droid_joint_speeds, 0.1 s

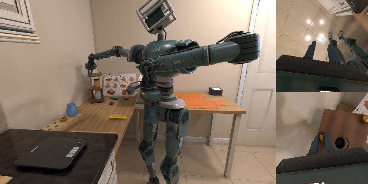R joints 35 102 -58 53 -97 55 54, 213 -891 327, 0 -58 -81, -100 1 0, 18. L joints 107 66 -114 123 92 -80 36, 371 272 271, -1 0 -100, -35 -94 0, 37. Torso joints 504. Base. Camera 727 672 536, -58 -77 -28, -79 61 -3

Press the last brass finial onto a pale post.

[-0.01, -0.03, -0.02, -0.04, 0.02, -0.03, -0.01, 0.68, 0.00, 0.00, 0.00, 0.00, 0.00, 0.00, 0.01, 0.66, 0.000, 0.000, 0.000, 0.00]
